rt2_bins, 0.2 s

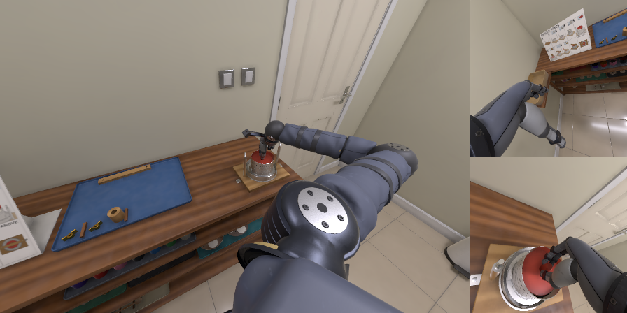R 293 -653 971, 1 0 -100, 46 -89 1, 10, tips 15 33 124, 24 57 126, 6 57 125, -10 43 56, -22 42 51. L 311 461 1235, 0 0 -100, -100 0 0, 96, tips 15 12 123, 21 -106 124, 4 -106 125, -13 -107 122, -28 -104 102. Base. Head -59 39. Camera 95 -73 1442, 41 -67 -63, -85 -52 0

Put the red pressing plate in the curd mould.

0 128 128 127 128 128 128 245 127 116 132 129 133 130 128 134 130 128 128 128 128 128 128 128 128 128 128 128 128 0 128 128 128 128 128 128 128 128 128 128 128 128 128 128 128 128 128 128 128 128
